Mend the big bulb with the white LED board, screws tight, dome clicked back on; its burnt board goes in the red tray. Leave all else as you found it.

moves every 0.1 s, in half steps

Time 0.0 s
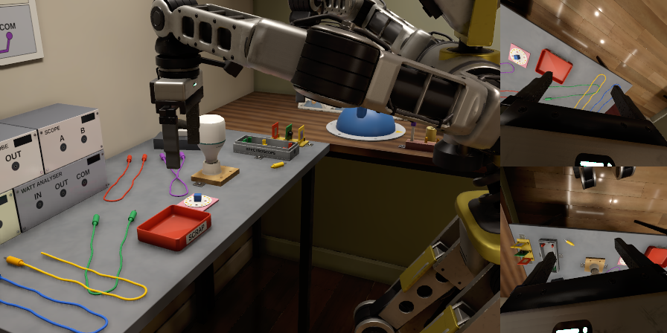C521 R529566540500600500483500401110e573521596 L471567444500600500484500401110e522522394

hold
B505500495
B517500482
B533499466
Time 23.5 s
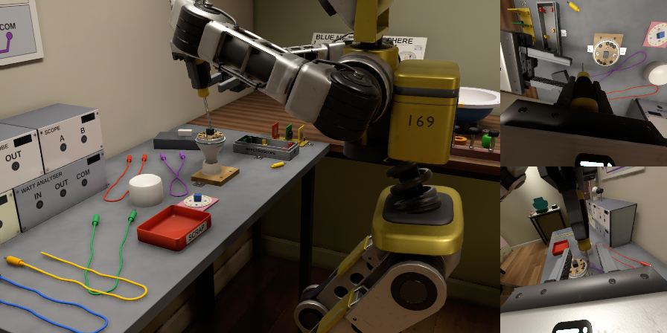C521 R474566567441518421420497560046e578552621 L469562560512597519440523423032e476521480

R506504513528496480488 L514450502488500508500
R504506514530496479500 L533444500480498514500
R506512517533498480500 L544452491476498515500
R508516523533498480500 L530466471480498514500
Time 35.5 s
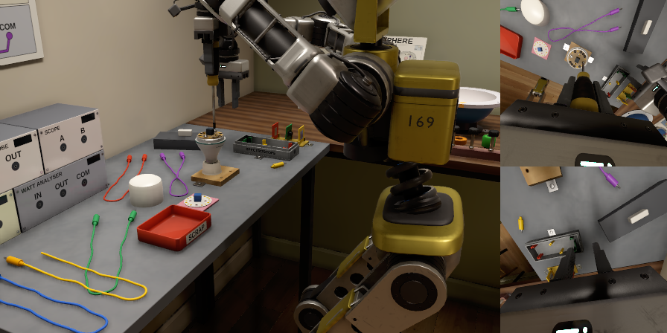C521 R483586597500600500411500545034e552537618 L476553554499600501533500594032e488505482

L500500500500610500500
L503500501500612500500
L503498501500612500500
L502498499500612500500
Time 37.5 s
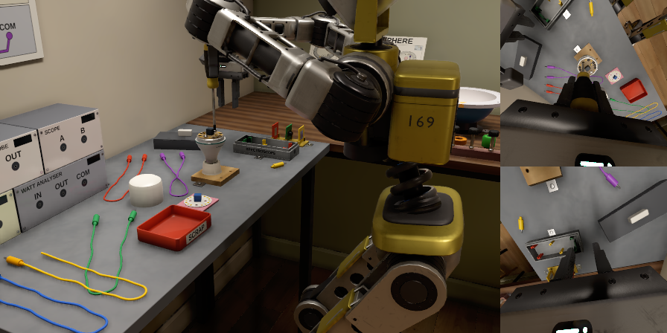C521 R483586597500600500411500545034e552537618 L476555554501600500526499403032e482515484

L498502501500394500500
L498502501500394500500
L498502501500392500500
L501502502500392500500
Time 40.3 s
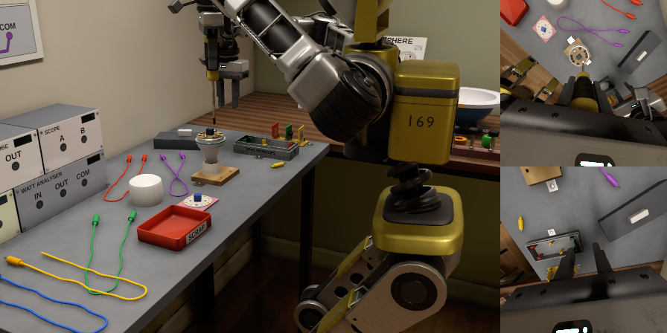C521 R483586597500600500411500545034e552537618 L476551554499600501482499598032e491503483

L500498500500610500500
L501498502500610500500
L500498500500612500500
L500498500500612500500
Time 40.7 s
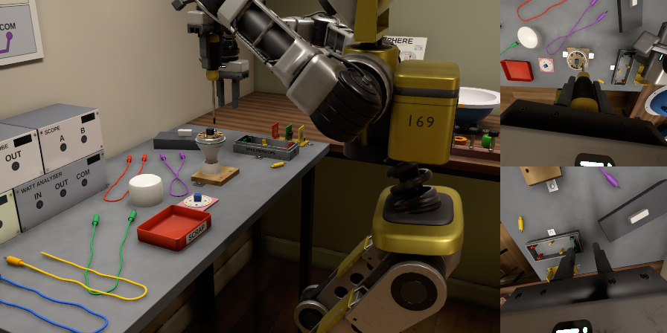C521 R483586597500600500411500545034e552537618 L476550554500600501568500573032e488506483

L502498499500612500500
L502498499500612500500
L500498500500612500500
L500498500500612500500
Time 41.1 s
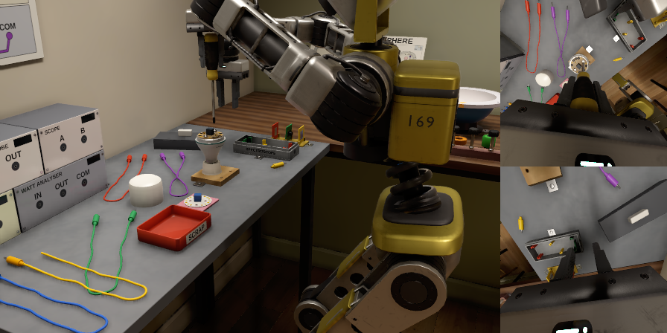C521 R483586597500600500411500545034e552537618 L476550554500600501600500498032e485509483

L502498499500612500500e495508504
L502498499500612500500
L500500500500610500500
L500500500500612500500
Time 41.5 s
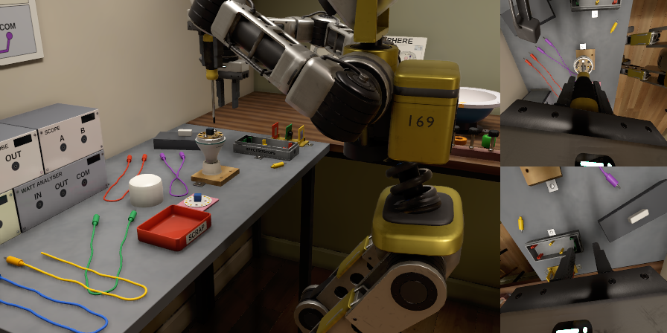C521 R483586597500600500411500545034e552537618 L476550554501600501574500432032e484512484

L500498500500612500500
L500498500498612501500
L500498500498612501500
L500498500500604500500
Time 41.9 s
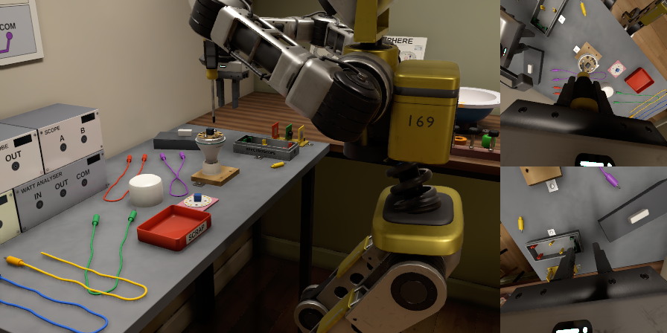C521 R483586597500600500411500545034e552537618 L476550554500600499489499401032e484514485

L500498500500566500500
hold
hold
L500500500500500500500
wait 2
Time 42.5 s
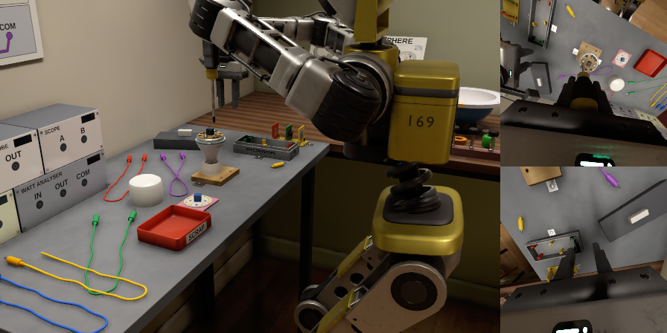C521 R483586597500600500411500545034e552537618 L476550554500600499470499405032e484515485

L502512499
L502526499500502500500
L500528500500508500500e491506495
L500520500500504500500
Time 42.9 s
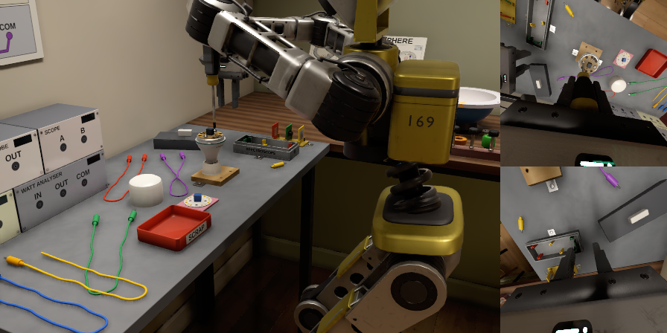C521 R483586597500600500411500545034e552537618 L476554554500600499468499405032e482516484

L500510500500464500500
L500504500500418500500
L500502500500396500500
L501502502500392500500
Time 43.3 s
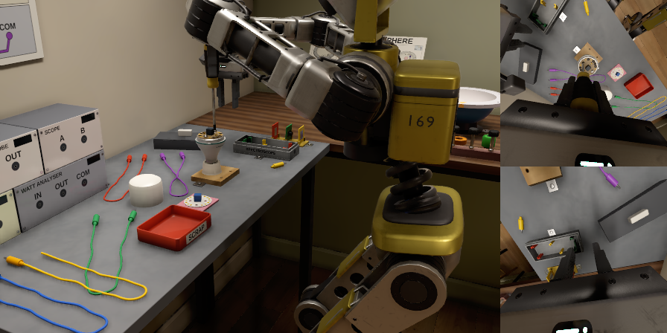C521 R483586597500600500411500545034e552537618 L476555554501600500516500401032e482515484

L501502502500394500500
L501502502500394500500
L500502500500394500500
L498502501500392500500e507484497
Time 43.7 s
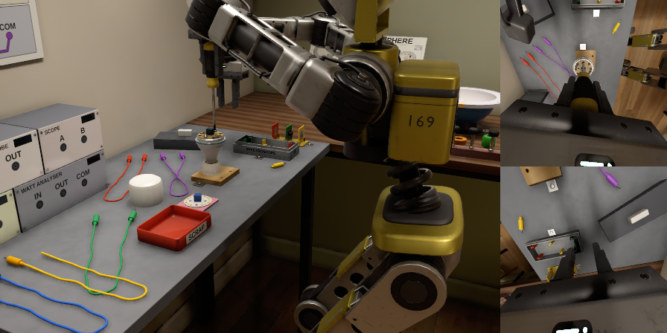C521 R483586597500600500411500545034e552537618 L476555554501600500581500442032e483513483

L498502501500392500500
L500502500500394500500
L500502500500394500500
L500502500500392500500
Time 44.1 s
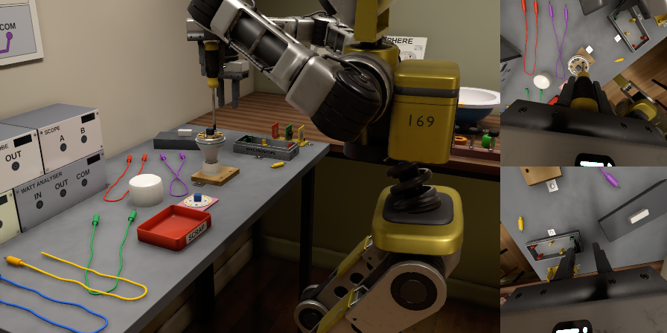C521 R483586597500600500411500545034e552537618 L476555554500600501598500518032e484510482

L498502501500392500500
L500502500500394500500
L500502500500394500500e516482501
L500502500500394500500
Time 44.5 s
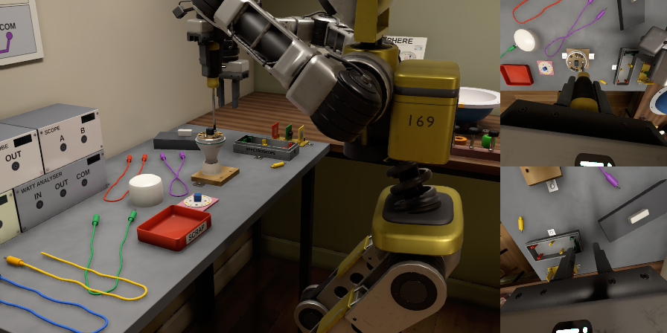C521 R483586597500600500411500545034e552537618 L476555554500600501556499583032e486507482

L500502500500392500500
L500502500500392500500
L500502500500394500500
L500502500500394500500
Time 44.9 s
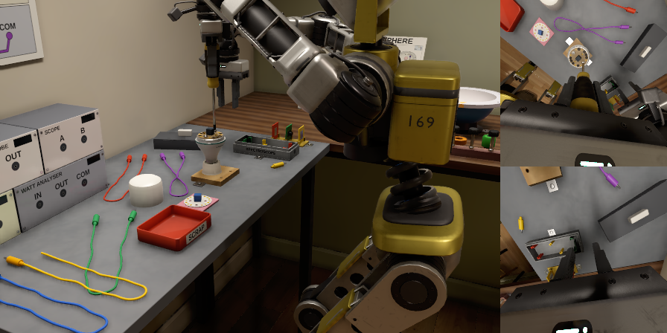C521 R483586597500600500411500545034e552537618 L476555554499600501480499598032e490504482

L500502500500392500500
L500502500500392500500
L500502500500394500500
L500500500500404500500e521486508
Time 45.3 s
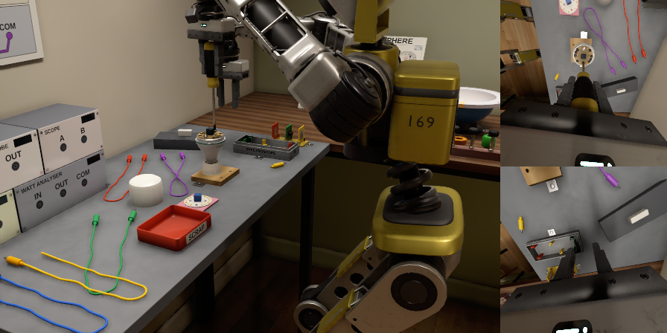C521 R483586597500600500411500545034e552537618 L476555553499600500416499554032e493501483

L500494500500454500500
L501488502498512501500
L501488502500564500500
L500496500500596500500
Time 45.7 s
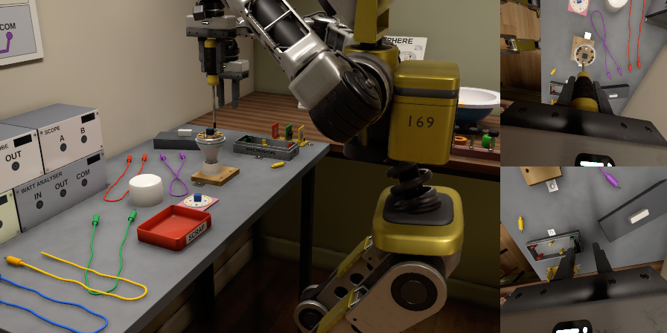C521 R483586597500600500411500545034e552537618 L476553554499600499416500554032e494501484

L499498498500608500500
L500498500500612500500
L500498500500612500500
L500500500500610500500
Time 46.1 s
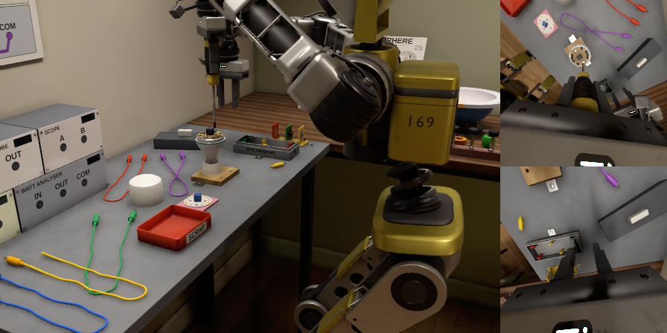C521 R483586597500600500411500545034e552537618 L476553554499600500482500598032e490504483

L500500500500612500500
L500500500500612500500
L500500500502612499500e488508499
L500498500500612500500
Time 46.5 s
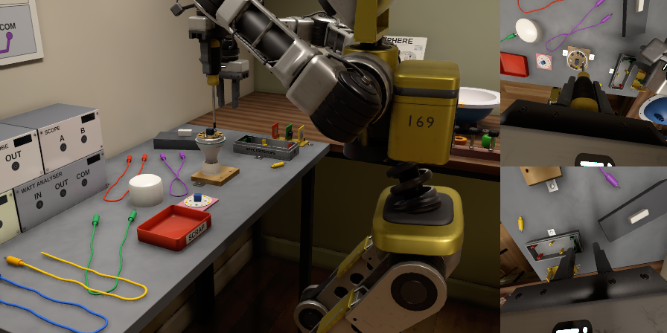C521 R483586597500600500411500545034e552537618 L476553554500600501561499580032e487507482

L503498501500612500500
L503500501500610500500
L500500500500610500500
L500500500500612500500
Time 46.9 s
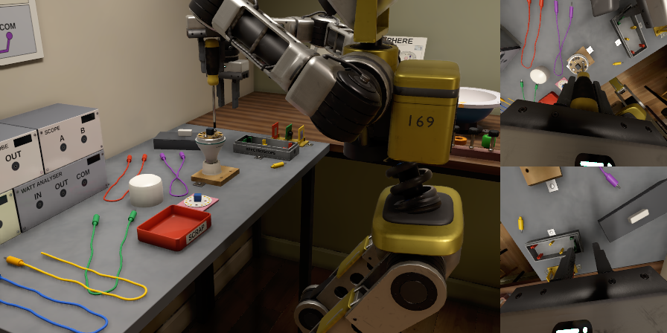C521 R483586597500600500411500545034e552537618 L476553554500600501600499509032e485510482

L500500500500612500500
L500500500500612500500
L500498500500612500500
L502498499500612500500
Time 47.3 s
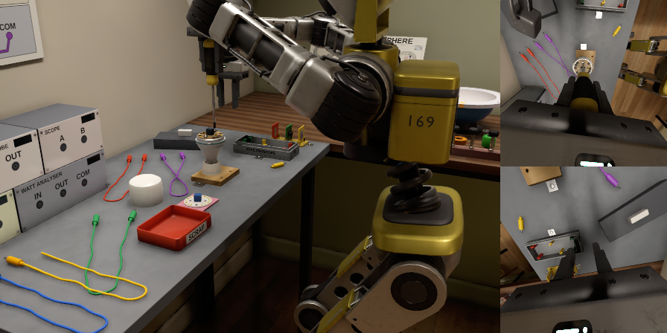C521 R483586597500600500411500545034e552537618 L476553554501600500574500432032e483513483

L500500500500612500500
L500500500500612500500
L500500500500612500500
L502500499498606501500e502504504
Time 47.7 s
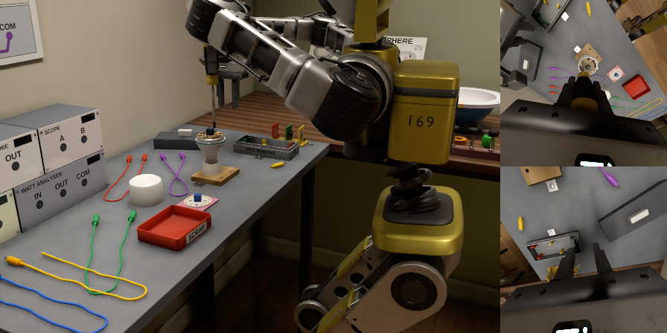C521 R483586597500600500411500545034e552537618 L476553554501600500510500400032e482516484

L502508499498572501500
L500512500
L498510501500468500500
L500502500500418500500
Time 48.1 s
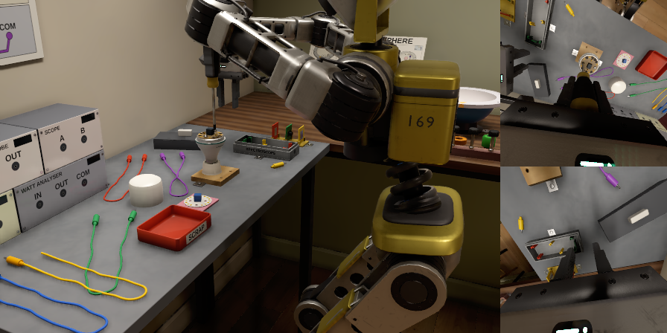C521 R483586597500600500411500545034e552537618 L476555554500600499478499403032e482516484

L500502500500396500500
L500502500500394500500
L500502500500394500500
L500502500500392500500
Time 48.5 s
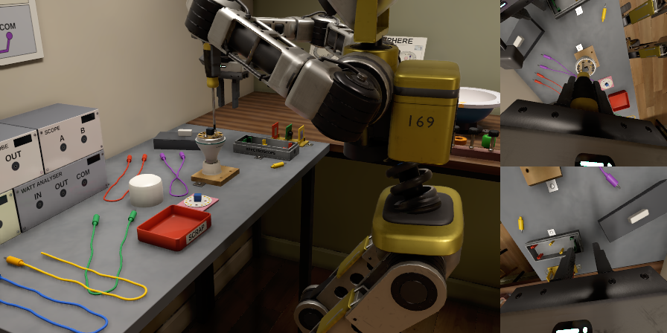C521 R483586597500600500411500545034e552537618 L476555554501600500553500415032e482515483

L500502500500392500500e507484497
L498502501500394500500
L499502503500394500500
L498502501500392500500
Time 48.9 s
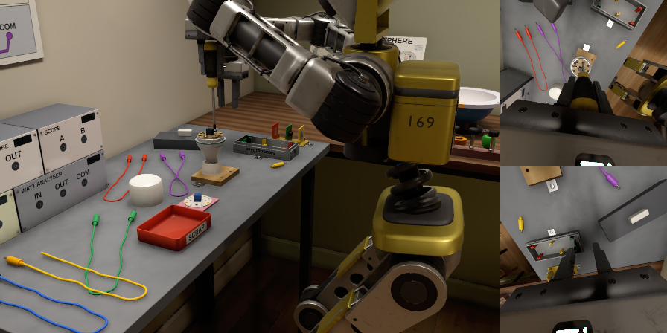C521 R484586597500600500411500545034e552537618 L476555554501600501595500469032e484512483

L500502500500392500500
L500502500500394500500
L500502500500394500500
L500502500500394500500
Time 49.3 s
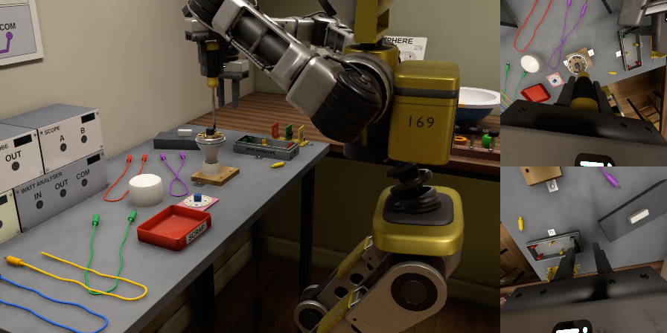C521 R483586597500600500411500545034e552537618 L476555554500600501584499555032e485509482

L500502500500392500500e513480500
L500502500500392500500
L500502500500394500500
L500502500500394500500
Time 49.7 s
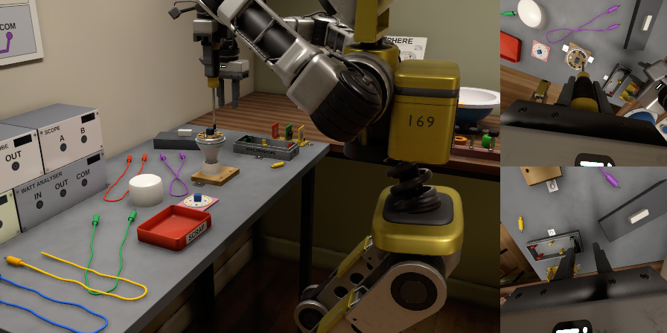C521 R483586597500600500411500545034e552537618 L476555554499600501519499598032e488505482

L500502500500392500500
L500502500500392500500
L500502500500394500500
L500502500500394500500
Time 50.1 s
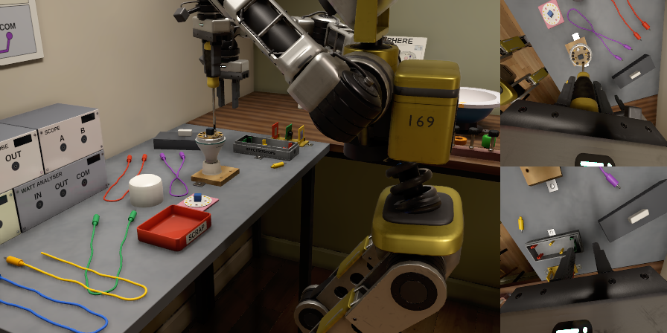C521 R483586597500600500411500545034e552537618 L476555553499600500443499582032e491503483

L500502500500394500500e523486507
L500502500500400500500
L500502500500436500500
hold
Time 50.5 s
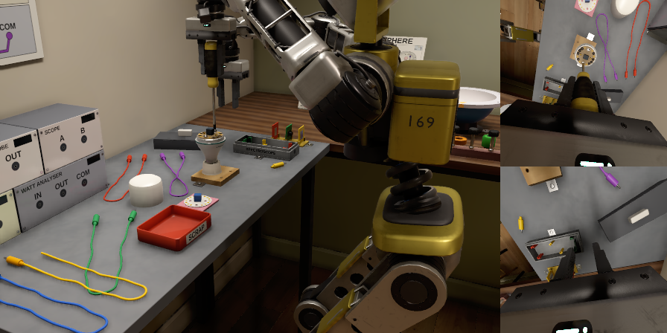C521 R484586597500600500411500545034e552537618 L476555553499600499404499529032e495500484

hold
hold
L498494501500516500500
L498488501500538500500
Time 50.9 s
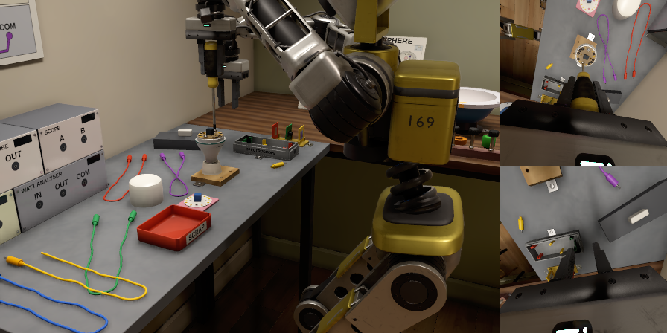C521 R483586597500600500411500545034e552537618 L476555553499600499405499532032e495500484

L500488500500566500500
L500494500500588500500
L501498502500598500500
L501500502500600500500
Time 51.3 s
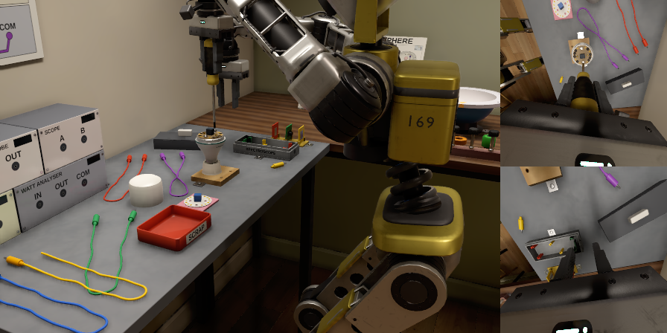C521 R483586597500600500411500545034e552537618 L476553554499600500439500579032e492502483

L500498500500600500500
L500498500500600500500
L500500500500602500500
L501500502500602500500
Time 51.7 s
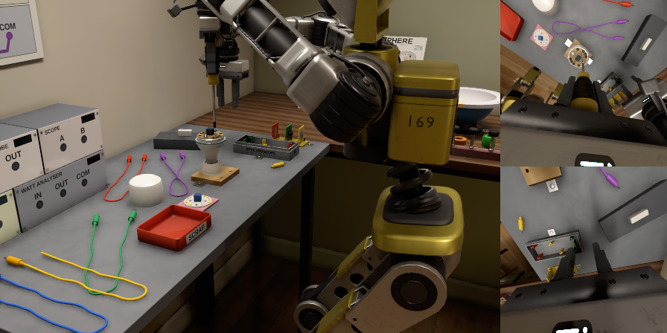C521 R483586597500600500411500545034e552537618 L476553554499600500510500599032e489505483

L501498502502600499500
L500500500500600500500e490508498
L500500500500602500500
L503500501500602500500
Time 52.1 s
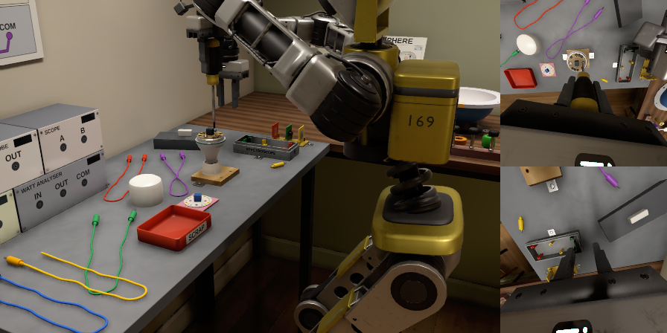C521 R483586597500600500411500545034e552537618 L476553554500600501576500566032e486508482

L500498500500600500500
L500500500500600500500
L500500500500600500500
L502500499500596500500
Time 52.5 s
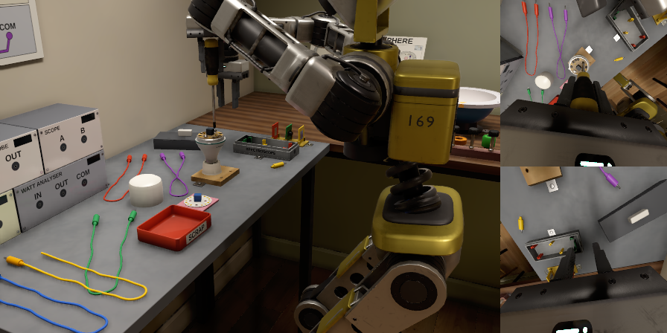C521 R483586597500600500411500545034e552537618 L476553554500600501600500497032e484511483

L502506499500566500500
L500512500
L498510501500470500500
L500504500500424500500e508488498
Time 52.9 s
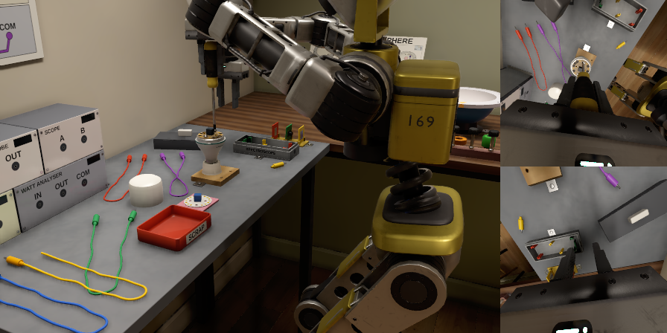C521 R483586597500600500411500545034e552537618 L476555554501600501597500477032e483512483

L500502500500402500500
L500502500500398500500
L500502500499398498500
L500502500500400500500
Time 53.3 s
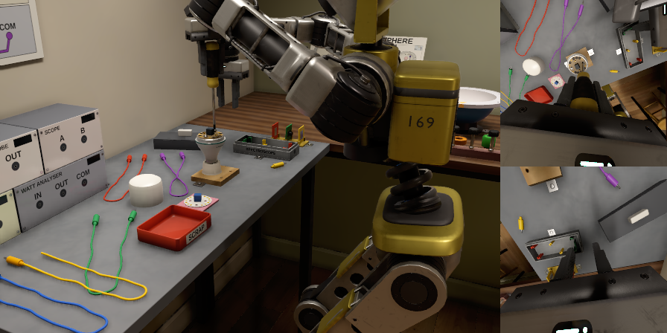C521 R483586597500600500411500545034e552537618 L476555554500600501591499541032e485509482

L500502500500400500500
L500502500500398500500
L500502500500398500500e514482502
L500502500500398500500
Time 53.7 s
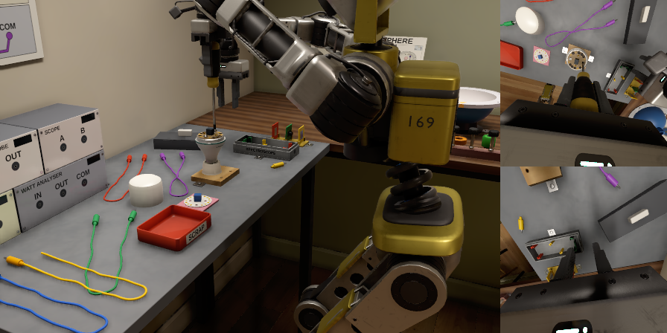C521 R483586597500600500411500545034e552537618 L476555554499600501530499595032e487506482

L500502500500398500500
L498502501500398500500
L498502501500400500500
L500502500500400500500
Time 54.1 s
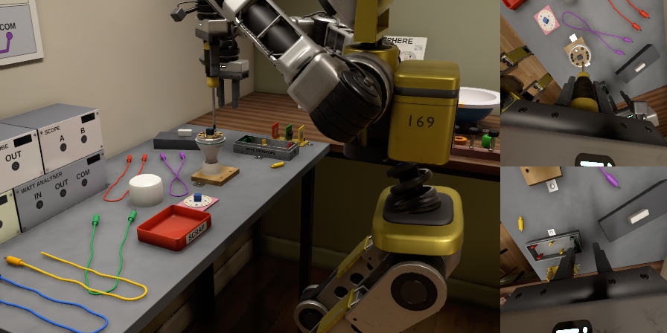C521 R483586597500600500411500545034e552537618 L476555554499600500456499590032e490503483

L500502500500398500500
L500498500500408500500
L500484500500456500500
L500470500500512500500
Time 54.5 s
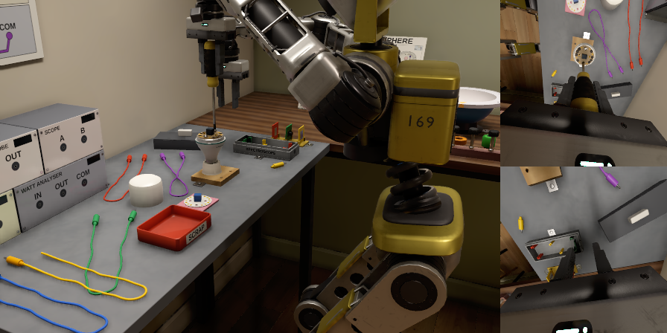C521 R483586597500600500411500545034e552537618 L476554554499600499414500551032e493502484

L500474500500560500500
L500490500500588500500e494502496
L500496500500600500500e491504495
L500496500500602500500
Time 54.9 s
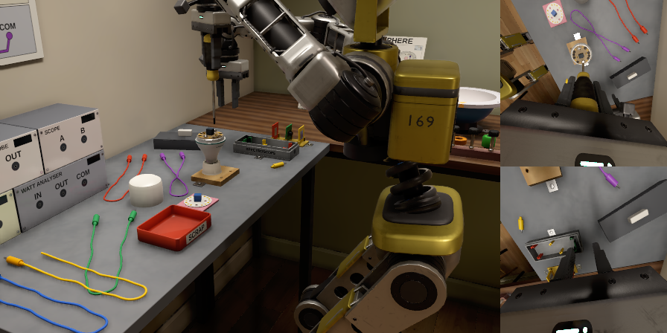C521 R483586597500600500411500545034e552537618 L476550554499600500455500589032e492502483

L500498500500600500500
L498498501502600499500
L500498500502600499500
L501498502500600500500
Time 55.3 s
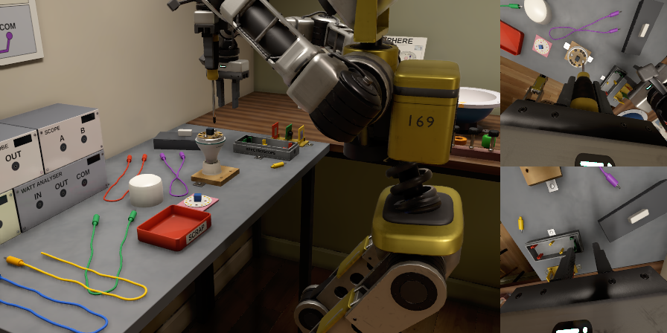C521 R483586597500600500411500545034e552537618 L476550554500600501528499596032e489505483

L501498502500602500500
L500498500500602500500
L500498500500600500500
L502498499500600500500
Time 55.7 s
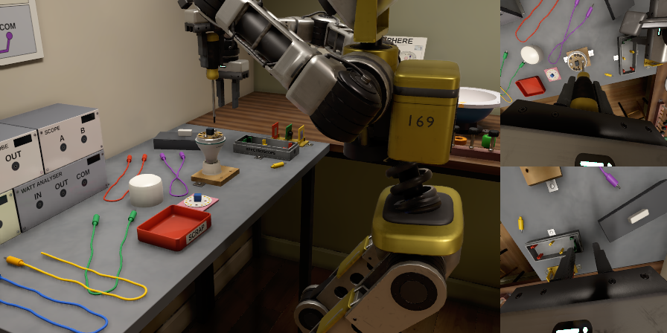C521 R483586597500600500411500545034e552537618 L476550554500600501581499558032e487508483

L503498501500600500500
L500498500500602500500e499506503
L500498500500602500500
L500496500500594500500
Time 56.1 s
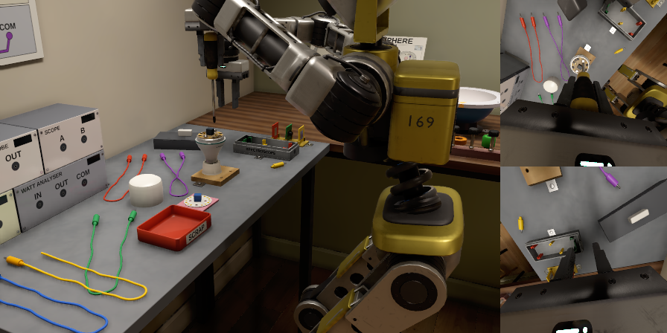C521 R483586597500600500411500545034e552537618 L476549554501600501597499477032e486510484

L500498500500558500500
L500500500500522500500
hold
hold
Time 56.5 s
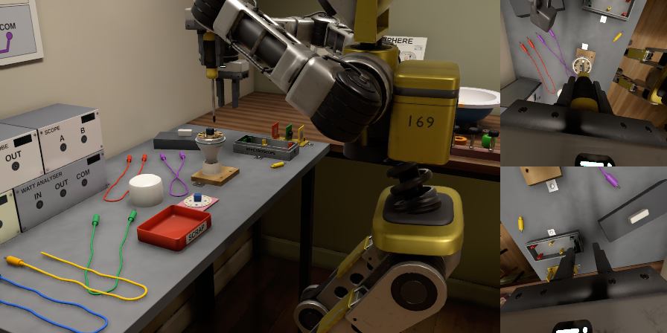C521 R483586597500600500411500545034e552537618 L476549554501600500588499452032e485511484

hold
L500512500
L502524499500502500500
L500528500500508500500
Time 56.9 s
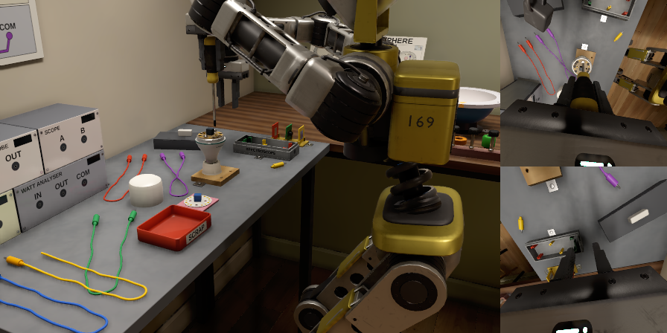C521 R483586597500600500411500545034e552537618 L476553554501600500587499451032e484512483

L500522500500504500500
L500512500500466500500
L500502500500424500500
L500502500500404500500
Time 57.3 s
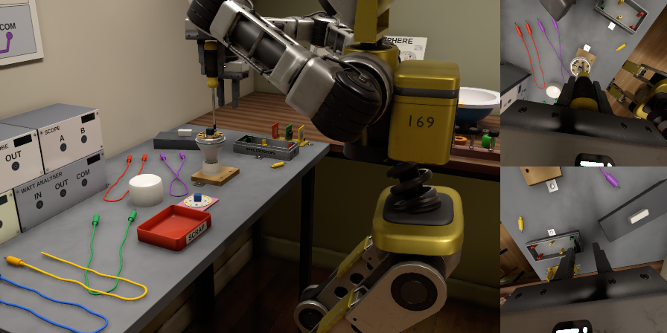C521 R483586597500600500411500545034e552537618 L476555554501600501597500475032e484512483

L500502500500400500500
L500502500500400500500
L500502500500400500500
L500502500500400500500e513482500
